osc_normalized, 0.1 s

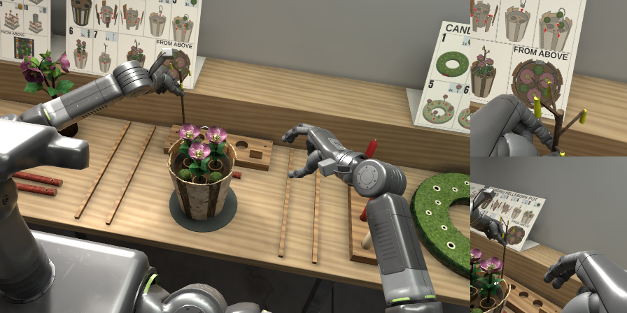R 417 -345 1176, 22 58 -79, 88 23 41, 66, tips 15 6 124, 24 87 125, 7 87 125, -10 40 66, -21 39 60. L 680 -15 1096, 32 -56 -76, -87 -50 -1, 0, tips 15 -38 124, 17 -55 125, 6 -45 63, -10 -42 56, -22 -42 51. Base. Camera -194 -288 1796, 68 8 -73, 17 -98 6

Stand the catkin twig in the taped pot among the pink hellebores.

[0.000, 0.000, 0.000, 0.000, 0.000, 0.000, -0.38, 0.000, 0.000, 0.000, 0.000, 0.000, 0.000, 0.000, 0.000, 0.000, 0.000, 0.000, 0.000, 0.000, 0.000, 0.000, -0.003, 0.000, 0.026, 0.000, 0.000, 0.000, 1.00, 0.000, 0.000, 0.000, 0.000, 0.000, 0.000, 0.000, 0.000, 0.000, 0.000, 0.000, 0.000, 0.000, 0.000, 0.000, 0.000, 0.000, 0.000]
